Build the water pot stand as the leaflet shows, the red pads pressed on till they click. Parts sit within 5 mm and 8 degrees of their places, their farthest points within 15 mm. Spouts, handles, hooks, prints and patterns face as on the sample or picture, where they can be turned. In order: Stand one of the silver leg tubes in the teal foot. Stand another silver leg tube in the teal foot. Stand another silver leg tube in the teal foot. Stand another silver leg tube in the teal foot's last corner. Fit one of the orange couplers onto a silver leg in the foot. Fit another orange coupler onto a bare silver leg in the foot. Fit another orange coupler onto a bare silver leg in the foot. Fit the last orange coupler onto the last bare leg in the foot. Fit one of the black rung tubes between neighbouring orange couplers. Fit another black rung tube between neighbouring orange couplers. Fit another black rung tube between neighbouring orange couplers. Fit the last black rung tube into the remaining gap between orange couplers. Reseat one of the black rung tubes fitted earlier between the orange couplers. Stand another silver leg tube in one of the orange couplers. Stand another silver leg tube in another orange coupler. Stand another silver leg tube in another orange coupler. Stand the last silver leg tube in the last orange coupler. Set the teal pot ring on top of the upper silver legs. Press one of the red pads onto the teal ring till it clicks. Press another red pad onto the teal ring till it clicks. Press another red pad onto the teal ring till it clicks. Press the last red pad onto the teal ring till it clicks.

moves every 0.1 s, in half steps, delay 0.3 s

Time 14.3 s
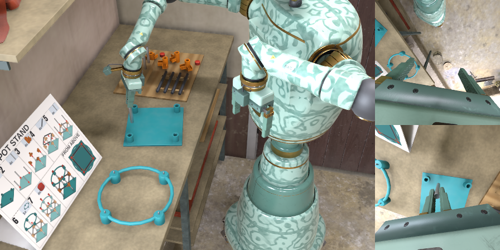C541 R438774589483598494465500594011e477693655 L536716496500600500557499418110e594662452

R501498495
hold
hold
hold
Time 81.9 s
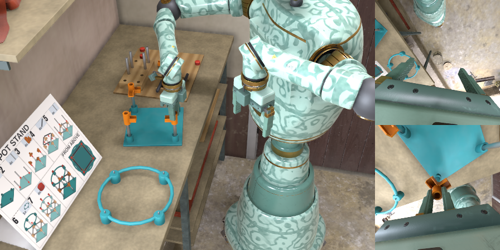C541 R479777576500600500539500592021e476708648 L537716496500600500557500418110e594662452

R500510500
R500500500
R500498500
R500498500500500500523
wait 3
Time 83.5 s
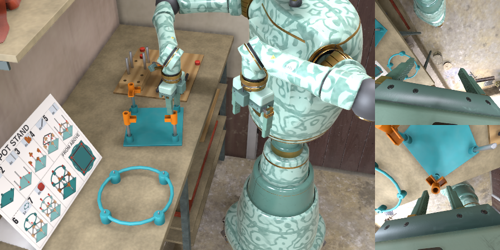C541 R479768580499600501543499590044e476703651 L536716496500600500557500418110e594662452

R488522615509532504500
R488522613509532504500e546494580
R487522611510532506500
R487520611510530506500
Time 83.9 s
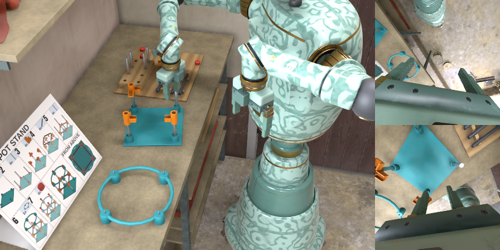C541 R476769601497600506561497579044e482702669 L536716496500600500557500418110e594662452

R488522613509530504500
R487520614507530505500
R487520611508530507500
R488520613510530506500
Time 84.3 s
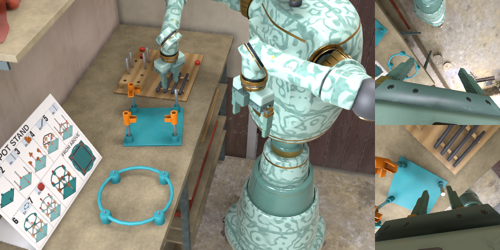C541 R474774625495599514578495563044e493701686 L536716496500600500557500418110e594662452

R488522613509532504500
R487520611507530505500
R488520613508530507500
R488520613510530506500
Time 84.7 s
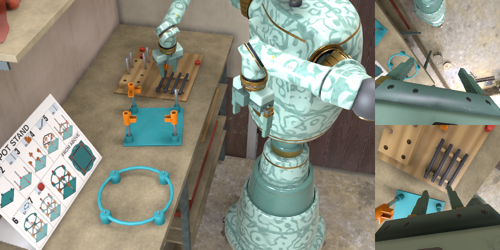C541 R471779648496598520590495544044e506701698 L536716496500600500557500418110e594662452

R488520613509532504500
R487520611507532505500
R489520605508528507500
R490518596507526505500
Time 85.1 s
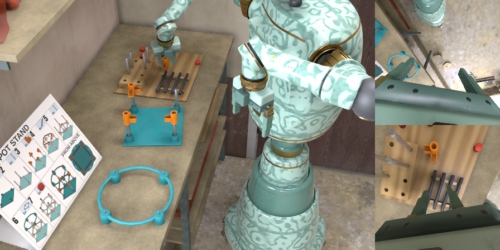C541 R469783672497596527597496523044e516699705 L536716496500600500557500418110e594662452

R493516568506520503500
R496514541504512502500
R499510519504506502500
R499504507
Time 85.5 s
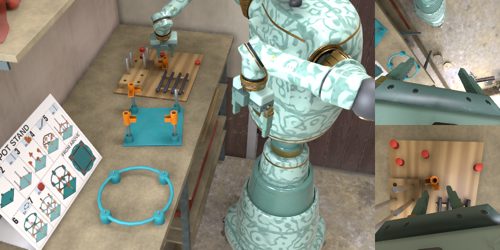C541 R467787694500595532600499502044e521698707 L536716496500600500557500418110e594662452

R501502502
R500500500
hold
hold
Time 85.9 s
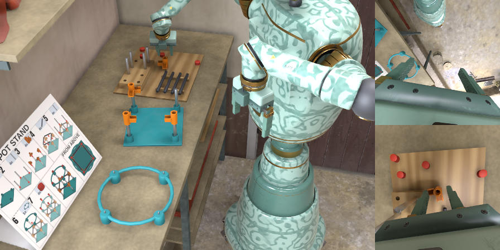C541 R466789700501594534600500496044e521698707 L536716496500600500557500418110e594662452

hold
R499508498
R498518497
R498526497499500498500
R498530497
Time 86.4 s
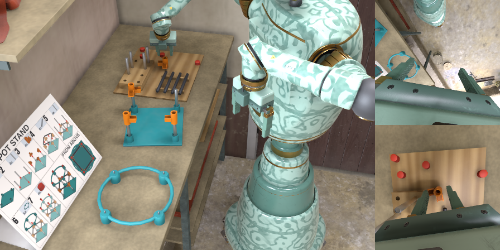C541 R466790700501594534600500496044e521698707 L536716496500600500557500418110e594662452

R499526498
R500520500
hold
R500502500
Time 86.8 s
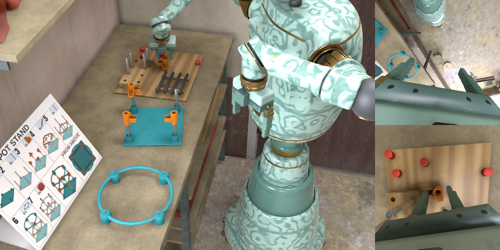C541 R466795699502594534600499496044e518700706 L536716496500600500557500418110e594662452

hold
R500500500500500500460
R500500500500500500460
R502500499500500500473
